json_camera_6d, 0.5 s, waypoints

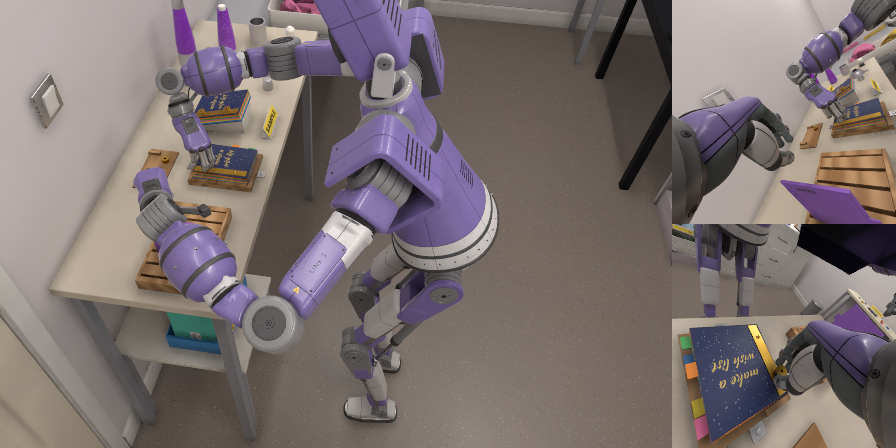R -345 -164 1555, -1 64 77, 51 67 -55, 12, tips 15 33 124, 24 61 125, 6 59 125, -10 42 56. L -381 -61 1290, -20 25 95, 35 92 -17, 13, tips 15 -33 124, 24 -61 125, 7 -61 125, -10 -40 66. Base. Camera 2012, 2 -64 -77
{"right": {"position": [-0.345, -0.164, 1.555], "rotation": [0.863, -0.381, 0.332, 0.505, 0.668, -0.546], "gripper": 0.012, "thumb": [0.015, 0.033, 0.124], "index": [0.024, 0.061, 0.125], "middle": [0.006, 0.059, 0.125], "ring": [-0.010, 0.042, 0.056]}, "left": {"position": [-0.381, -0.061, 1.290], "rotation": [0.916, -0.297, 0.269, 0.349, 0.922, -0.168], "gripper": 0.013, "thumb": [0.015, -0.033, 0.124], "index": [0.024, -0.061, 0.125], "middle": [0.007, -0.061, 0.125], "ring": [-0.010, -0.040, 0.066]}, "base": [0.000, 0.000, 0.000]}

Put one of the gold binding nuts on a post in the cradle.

{"right": {"position": [-0.346, -0.159, 1.562], "rotation": [0.918, -0.295, 0.266, 0.397, 0.707, -0.586], "gripper": 0.000, "thumb": [0.016, 0.045, 0.120], "index": [0.023, 0.054, 0.123], "middle": [0.006, 0.055, 0.123], "ring": [-0.010, 0.043, 0.056]}, "left": {"position": [-0.381, -0.061, 1.290], "rotation": [0.916, -0.297, 0.269, 0.349, 0.922, -0.168], "gripper": 0.013, "thumb": [0.015, -0.033, 0.124], "index": [0.024, -0.061, 0.125], "middle": [0.006, -0.060, 0.125], "ring": [-0.010, -0.040, 0.066]}, "base": [0.000, 0.000, 0.000]}
